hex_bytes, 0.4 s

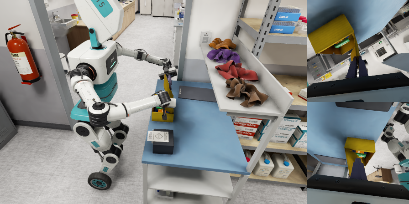R 80 668 888, 8 70 71, -99 0 11, 0. L 123 642 1063, 2 29 -96, 92 -38 -10, 7. Base. Camera 1621, 1 58 81, 100 -2 0

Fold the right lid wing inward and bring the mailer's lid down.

8988C6881800800800FFD8386C080F6FD7F4B5EFFF800800800
